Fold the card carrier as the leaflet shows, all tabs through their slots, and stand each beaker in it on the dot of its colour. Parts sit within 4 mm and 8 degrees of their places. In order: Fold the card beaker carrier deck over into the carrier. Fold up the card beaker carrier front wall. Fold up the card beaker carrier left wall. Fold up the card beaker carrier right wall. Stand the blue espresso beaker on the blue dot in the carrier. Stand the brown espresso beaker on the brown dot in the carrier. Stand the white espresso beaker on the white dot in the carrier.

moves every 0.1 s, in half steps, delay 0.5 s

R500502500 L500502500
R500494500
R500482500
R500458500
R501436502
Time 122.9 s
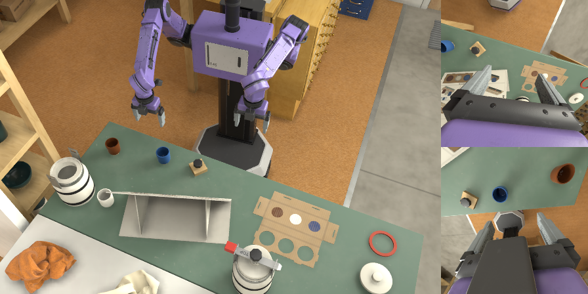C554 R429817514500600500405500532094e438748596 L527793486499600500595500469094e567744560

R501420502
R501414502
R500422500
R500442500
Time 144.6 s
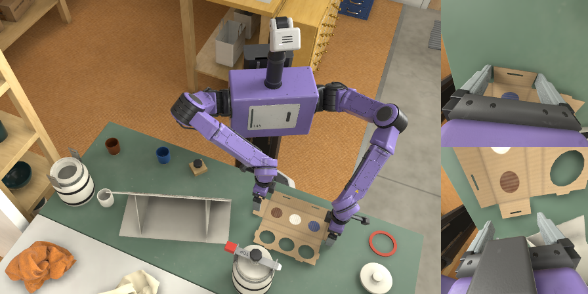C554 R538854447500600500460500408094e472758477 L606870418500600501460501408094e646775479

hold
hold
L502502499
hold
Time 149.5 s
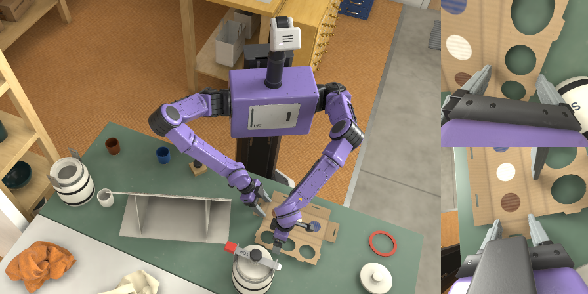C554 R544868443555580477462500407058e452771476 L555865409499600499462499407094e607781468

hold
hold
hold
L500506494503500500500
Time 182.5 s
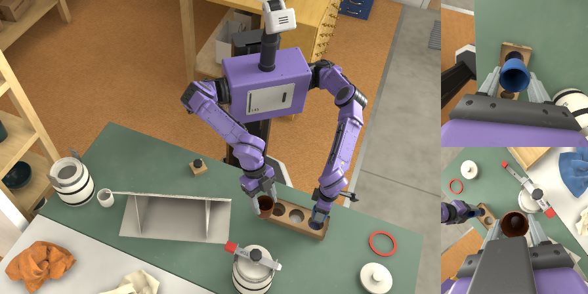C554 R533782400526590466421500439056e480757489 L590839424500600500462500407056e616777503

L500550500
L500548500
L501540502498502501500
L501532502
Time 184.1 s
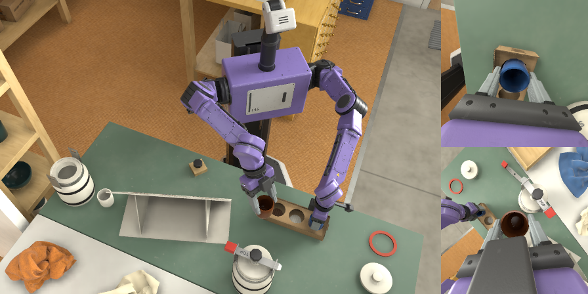C554 R533782400526590466421500439056e479757489 L590858424500600500462500408056e618784501

hold
hold
R505514509 L500490500
R511528519500502500500 L501476502
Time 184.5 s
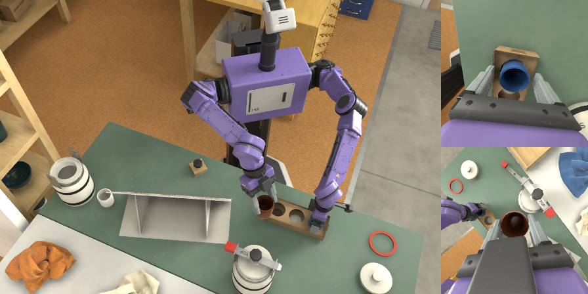C554 R533782400526590466421500439056e479757489 L590858424500600500462500408082e618784501

R520552536500504500500 L505456503
R526570549500506500500 L514444507
R533586561500508500500 L533442517
R536594564500508500500 L555448527
R540596566500508500500e487486522 L581460539
R540596566503508500500 L597472546
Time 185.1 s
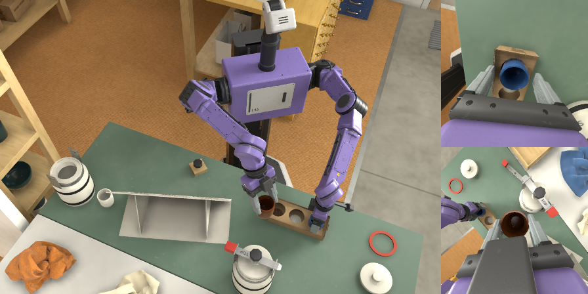C554 R535786403525590466420500440056e477755491 L590855424500600500461500408082e618782501

R539598567503508500500 L606480551
R536598567501508502500 L608486553
R536598567500508500500 L605488553
R536596567500508500500e533484511 L597488549e569488554
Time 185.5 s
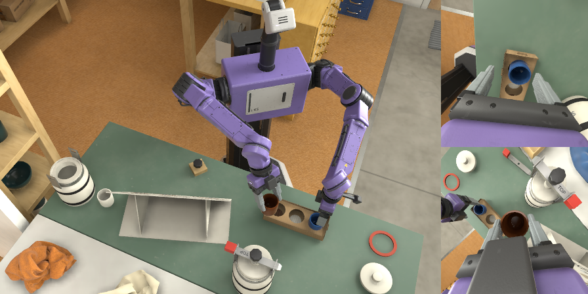C554 R540800412524590464417500444056e473752495 L596846427500600499462499408082e622777504

R536592564500508500500 L578492539
R535588560502506499500 L557496527
R527570548502504499500 L533500517
R517550533500504500500
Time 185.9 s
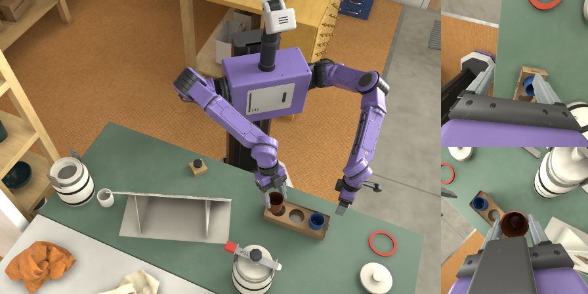C554 R548819425521591463414500449056e475749499 L617841437500600499462499408082e639769516

R509528516 L503500503
R504512507
hold
hold
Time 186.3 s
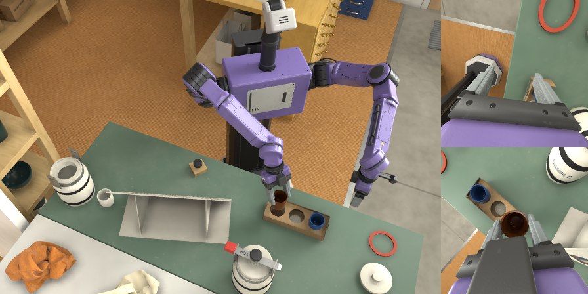C554 R554834435520591463412500452056e483747500 L628840443499600499461499408082e647768523

hold
R498512501
R500526503502500499500
R498542504
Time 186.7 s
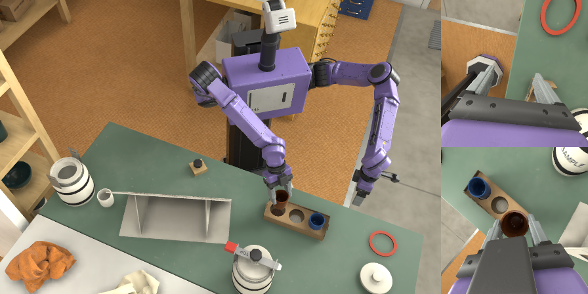C554 R555838438519591462412500453056e486746501 L629840443500600500461500408082e648768523

R497550503
R497548503
R500540503
R500532500
R500530500e511508491
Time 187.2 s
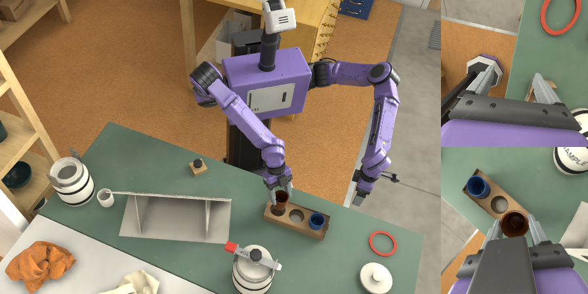C554 R555841438520591463412500453056e488747500 L629840443500600500461500408082e648768523

R500530500e509508492
R498528501e510506494
R498528501e512506495
R498526501 L500502500
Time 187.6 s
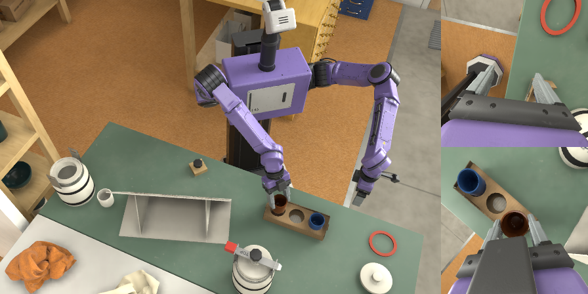C554 R555849438520591463412500453056e492748499 L629840443500600500461500408082e648768523

R500522500
R501518502
hold
R498506501500500500526
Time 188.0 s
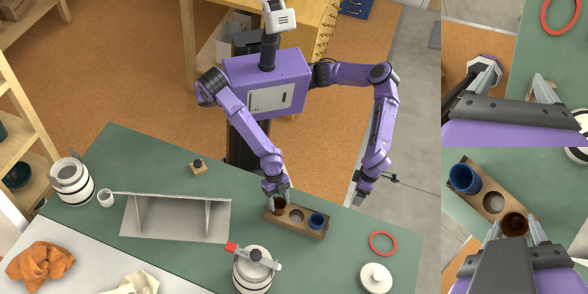C554 R555854438520591463412500453056e494749497 L629840443500600500461500408082e647768523

hold
R500502500
hold
hold
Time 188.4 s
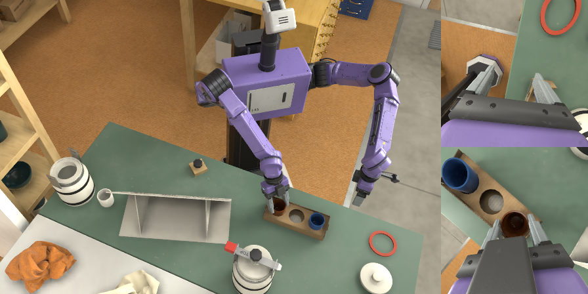C554 R555857438520591463412500453056e497750497 L629840443500600500461500408082e647768523

hold
hold
hold
R500490500
R497476500
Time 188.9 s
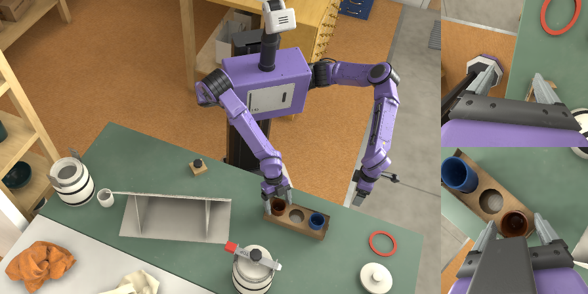C554 R555857438520591463412500453082e496750497 L629840443500600500461500408082e647768523

R495450497500502500500
R488428495501504502500
R474410488501508502500
R459400480503512500500e427484522
R445396473504514502500e426486524
R437392469504518502500e431490524
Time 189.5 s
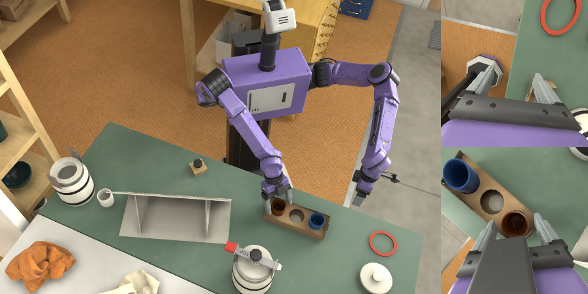C554 R555854438520591463411500453082e494749498 L629840443500600500461500408082e647768523

R435392466505518503500
R433390468505520503500
R433390468505518503500
R432392469504520502500
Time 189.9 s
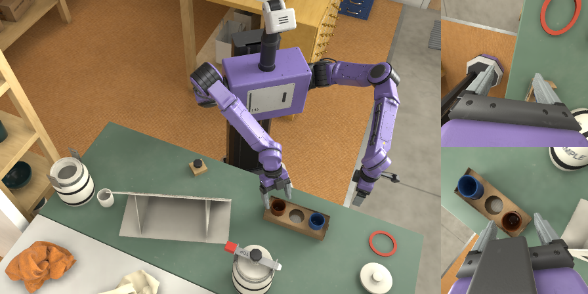C554 R550838435518591463409501458082e482746502 L629840443500600500461499408082e647768523

R427396467504520502500
R422404467507522502506e483498511
R409426461507526502500e483504501
R397448459507530502500
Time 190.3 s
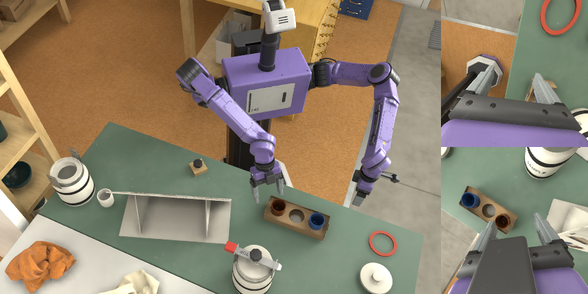C554 R539818430512592464405500468082e473744506 L629840443500600500461500408082e647768523

R384474457507534502500
R376488459510536502500
R370498464510538502500e480514486
R368502468508538501500
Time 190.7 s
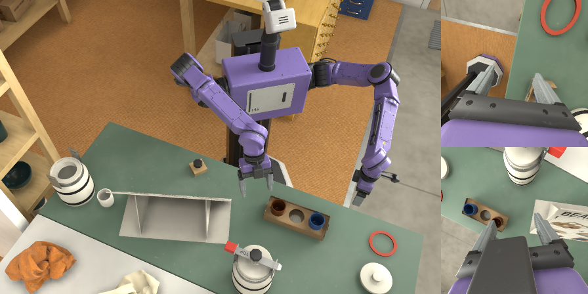C554 R528802425508593465402501479088e470744509 L629840443500600500461499408082e647768523

R366504475508540501500
R365504481510540499506
R364504492510540499500
R365502499509540498500e471516493
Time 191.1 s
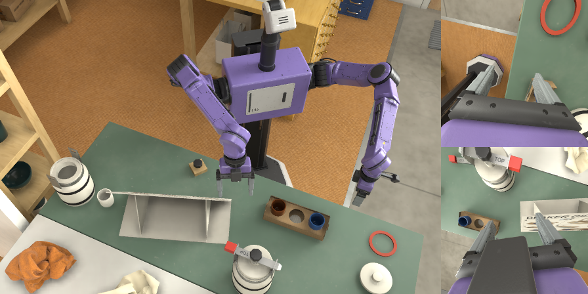C554 R505794416500595470400501501088e466746507 L629840443500600500461499408082e647768523

R366502509509540498500e467516499
R365502517509540498500e467516502
R367504526510540497500e468512506
R371502533509540495500e467512510
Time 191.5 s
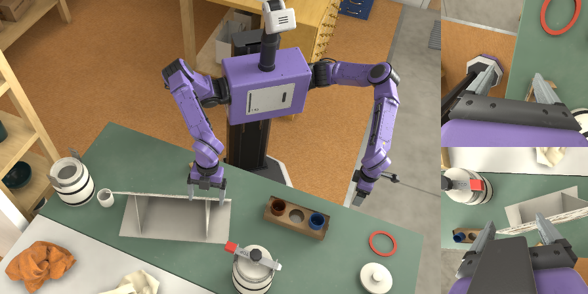C554 R482794412494597476403500525094e462749505 L629840443500600500461499408082e647768523

R375502541509540495500e465512514
R375502548507538496500e465512517
R379502555507538496500e466512521
R380502560506538495500
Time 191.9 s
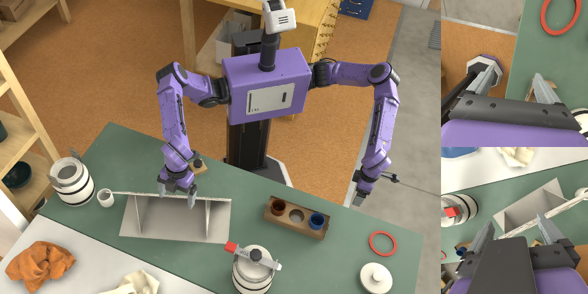C554 R458794413491598483412500547094e456751506 L629840443500600500461500408082e647768523

R384502564506536495500
R385502569506536495500
R388506572506536495500
R391510572505534493500e477510517
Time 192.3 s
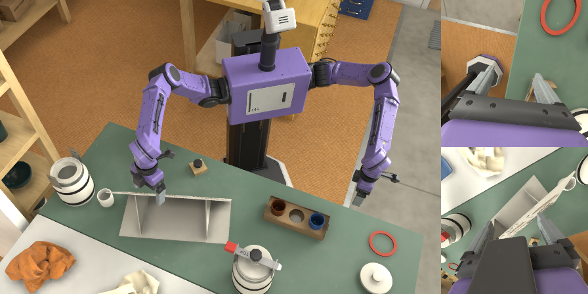C554 R435794420492599490426500567094e449754508 L629840443500600500461500408082e648768523

R401526569505532493500e491502511
R411546562505528493500e500498506
R432574550503522497500e504492505
R452598536502516499500e504494502
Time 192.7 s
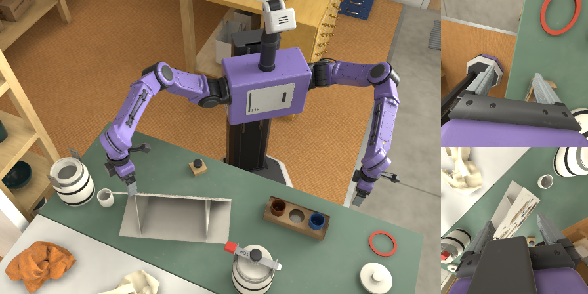C554 R417795430494600495441500580094e444755512 L629840443500600500461500408082e647768523

R468616524502512499500e509496495
R476626518502508499500e514498480
R480632517502506499500e518502466 L499502498
R480632517500506500500e518510456
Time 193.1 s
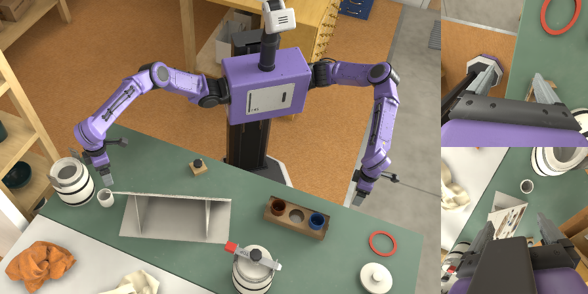C554 R397800443498600499460500591094e441756515 L629840443500600500461499408082e647768523

R479624515500506500500e514520451
R478610511e502528459
R480584507500504500500
R483558501 L501502502
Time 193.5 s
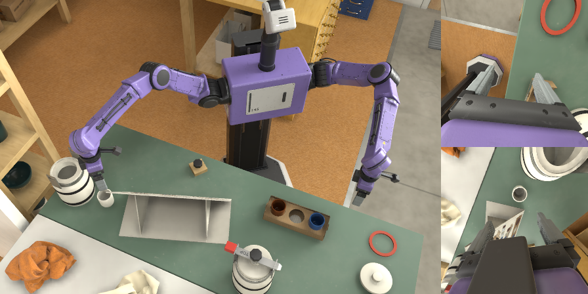C554 R391820447500600500466500594094e443756512 L629840443500600500461499408082e647768523

hold
R497512500
L501502502
hold
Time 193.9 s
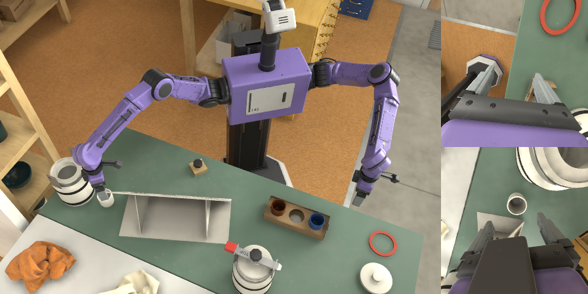C554 R387841450500600501469499595094e443761504 L628840443500600500461500408082e647768523

hold
R500516503
R498530504
R500548506497500500500
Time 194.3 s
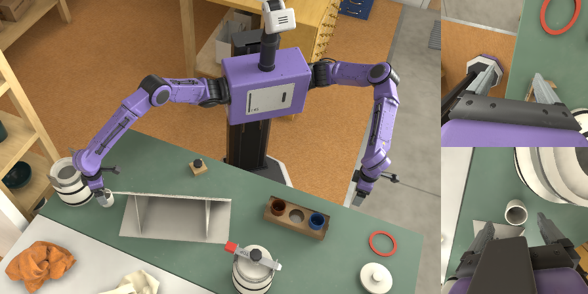C554 R385847450500600501470499595094e442763503 L628840443500600500461500408082e647768523

R500556506
R501552504
R500542503
R500524500
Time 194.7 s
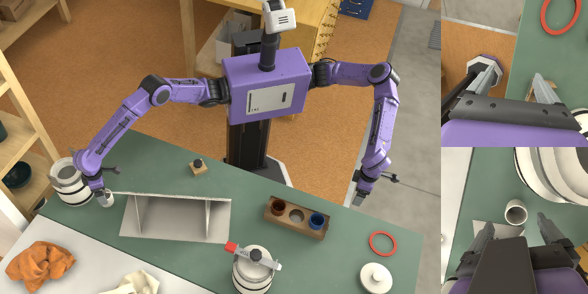C554 R385848450500600501470499595094e442764503 L629840443500600500461500408082e647768523

hold
hold
R501502502500500500474
hold
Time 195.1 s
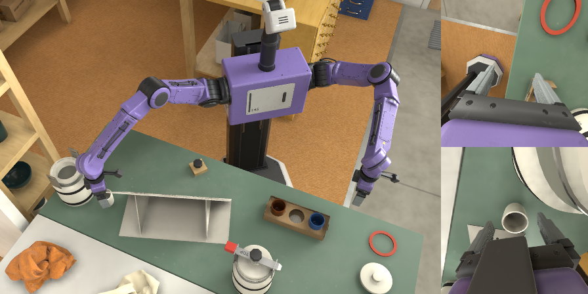C554 R385857451500600500470501595094e440766502 L628840443500600500461500408082e647768523

R500502500
hold
R500502500500500500477
hold
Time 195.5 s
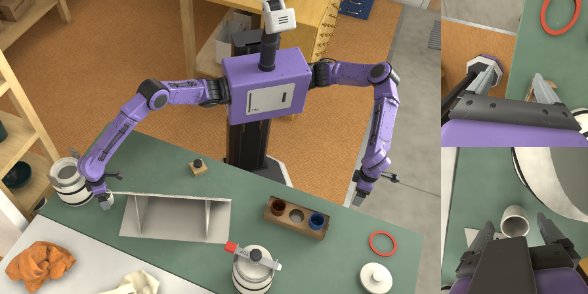C554 R385858451500600500470500595094e440767502 L629840443500600500461500408082e647768523

hold
hold
hold
hold
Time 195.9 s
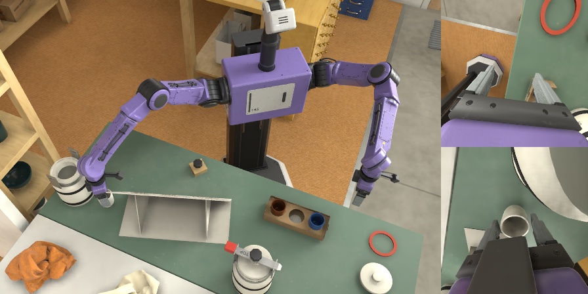C554 R385859451500600500470500595057e440767502 L629840443500600500461500408082e647768523

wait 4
R500490500
R502476499
R502448499500498500500
R506424500500496500500
R512400498500492500500
R519386494500486500500e539454512
R525378492501482502500e545456509
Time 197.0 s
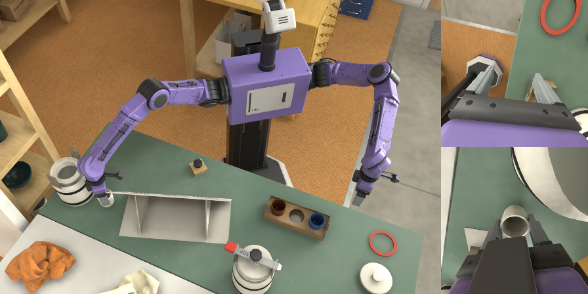C554 R385857451500600500470501595057e440766502 L628840443500600500461500408082e647768523

R529372491501478502500e549460503
R535372489500476500500e543464508
R538372486500472500500e542470503
R547378484502464499500e539472503
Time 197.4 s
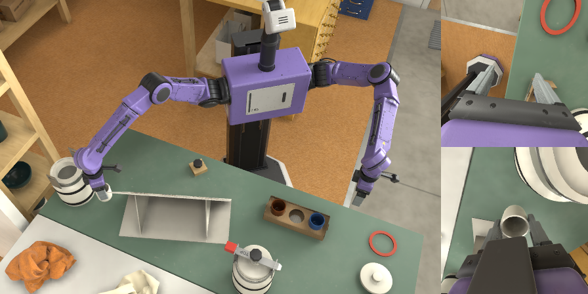C554 R386841450500600499466501594057e444760505 L628840443500600500461500408082e647768523

R557384481502456499500e535476504
R571396476502444499500
R585408470500434500500
R599424466500424500500
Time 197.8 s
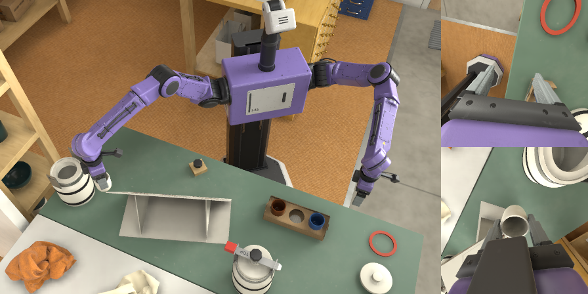C554 R392818448499600499453500588057e453753506 L629840443500600500461500408082e647768523

R611436464500416500500
R619450461502410499500
R622458462502408499500
R624470463502406499500
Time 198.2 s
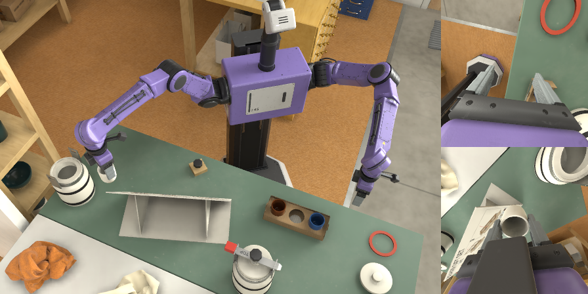C554 R404799445500600500428500569056e459748508 L628840443500600500461500408082e647768523

R625476465499404498500
R626482466499404498500
R629486469499404498500
R629492472500404500500
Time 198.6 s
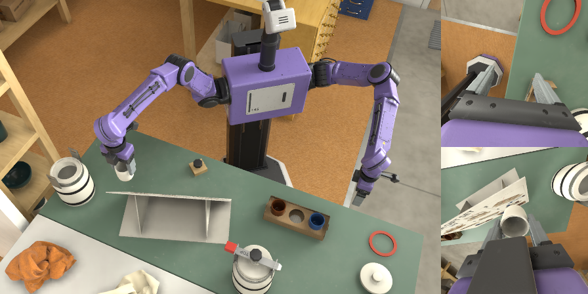C554 R424788438499600500403499523056e465744510 L629840443500600500461500408082e647768523

R627494473500404500500
R627498476500404500500
R628498481502404499500
R628500483502406499500
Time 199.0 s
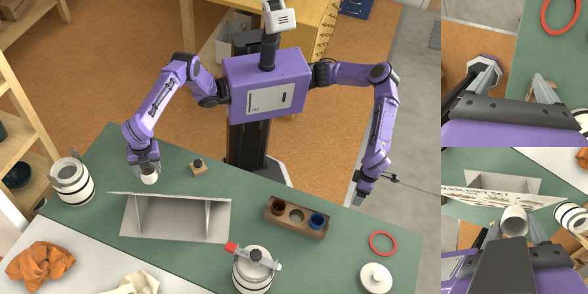C554 R446784432500600500406499466056e470742512 L628840443500600500461500408082e647768523

R626500488500406500500
R626502490499406498500
R627504492499406498500
R628506496502406499500
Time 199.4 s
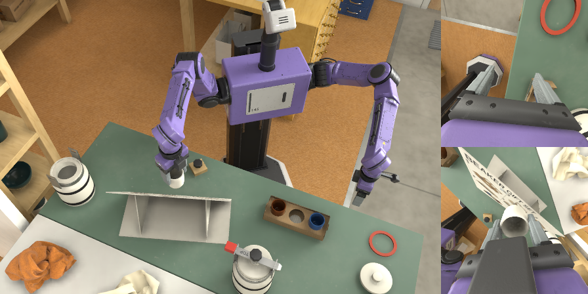C554 R468783428499600500442499419056e474742511 L629840443500600500461500408082e647768523

R626510498500406500500
R625524499500408500500
R620538503499410498500
R615558505500416497500
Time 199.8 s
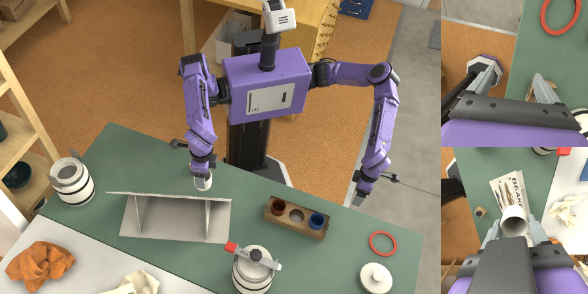C554 R491783426499600500496500400056e478743508 L629840443500600500461500408082e647768523

R606574507500422497500
R600588507500426500500
R597594507500428500500
R597594509500428500500
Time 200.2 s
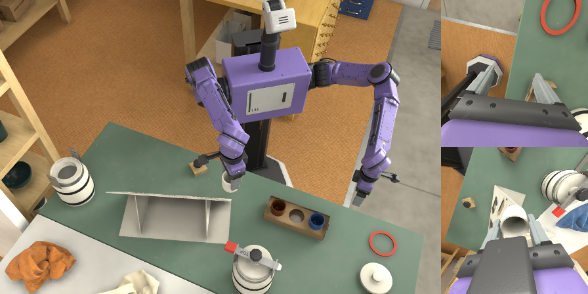C554 R513787426499600500551500414056e484745504 L629840443500600500461500408082e647768523

R597594509499430498500
R596594511499430498500
R597596512499430498500
R597596512500430500500
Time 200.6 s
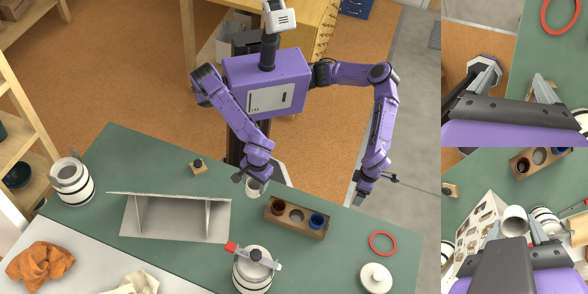C554 R531801427499600500585501447056e489748499 L628840443500600500461500408082e647768523

R597594512500430500500
R594592512499432498500
R588586511500436497500
R569568510499450498500
